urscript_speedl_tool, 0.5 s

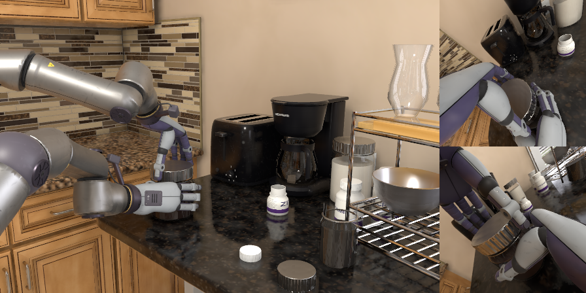R -122 356 1014, 9 33 94, 100 -1 -9, 106, tips 16 -11 135, 29 120 134, 6 112 138, -17 112 135. L -116 292 1006, 1 100 0, -43 0 -90, 106, tips 16 14 135, 29 -117 136, 5 -118 137, -18 -118 133. Camera 413, 0 23 97, 100 0 0

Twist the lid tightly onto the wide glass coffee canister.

speedl(in_tool([0.000, 0.000, 0.000, 0.00, 0.00, 0.00]), a=5) # right
rq_move(25) # right
set_thumb([0.000, 0.000, 0.000]) # right
set_index([0.000, 0.000, 0.000]) # right
set_middle([0.000, 0.000, 0.000]) # right
set_ring([0.000, 0.002, 0.001]) # right
speedl(in_tool([-0.001, -0.002, -0.001, 0.01, 0.01, -0.59]), a=5) # left
rq_move(5) # left
set_thumb([0.000, -0.010, 0.002]) # left
set_index([-0.001, 0.000, 0.000]) # left
set_middle([0.000, 0.018, 0.001]) # left
set_ring([0.001, 0.017, 0.001]) # left
